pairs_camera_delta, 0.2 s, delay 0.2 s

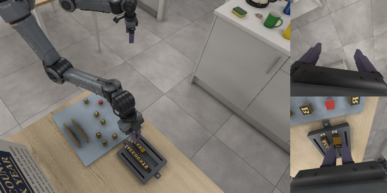R -39 174 918, 19 74 65, 74 -54 40, 19. L -97 -384 1339, -7 59 80, -23 -80 56, 94. Base. Camera 932, 7 -59 -80

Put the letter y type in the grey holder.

R: position x=+48 y=+57 z=-22 rotation rx=+0.5 ry=+0.4 rz=-1.4 grip=-8 | L: rotation rx=+0.0 ry=-0.1 rz=+0.0 | base forward=+0 left=+0 turn_left=+0.0
